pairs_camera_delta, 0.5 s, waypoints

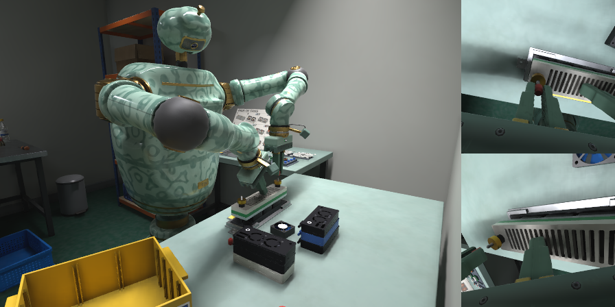R 103 116 830, 34 74 58, -53 66 -53, 0. L 160 58 891, 1 98 22, -63 17 -76, 12. Base. Camera 1179, -1 -98 -22

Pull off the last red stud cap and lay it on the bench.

R: position x=-11 y=-23 z=-18 rotation rx=-4.5 ry=+3.7 rz=+5.5 | L: position x=+21 y=-7 z=+12 rotation rx=+0.2 ry=+31.7 rz=+6.8 grip=-12 | base forward=+0 left=+0 turn_left=+0.0
